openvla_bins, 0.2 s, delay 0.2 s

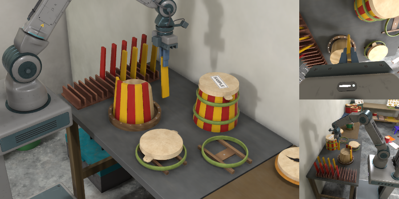R 57 -144 1758, -1 89 45, 54 38 -75, 10. Camera 1071, 1 -84 -54

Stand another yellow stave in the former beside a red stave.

118 143 119 129 108 114 0
